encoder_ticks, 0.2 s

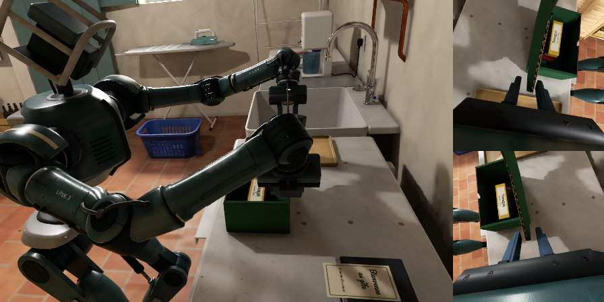R joints 83 29 -52 56 -83 100 -61, 596 -178 164, 1 56 -83, 100 0 1, 30. L joints 83 30 -52 57 -83 100 -60, 593 176 158, 0 -56 -83, -100 0 1, 30. Torso joints 314. Base. Camera 599 -767 554, -19 88 -44, 98 16 -9
2997,2383,1455,2686,1099,3184,1349,30,2991,2385,1453,2696,1099,3185,1360,30,314,0,0,2048

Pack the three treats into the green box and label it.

2997,2384,1456,2687,1099,3185,1350,0,2990,2385,1453,2696,1099,3185,1360,0,314,0,0,2048
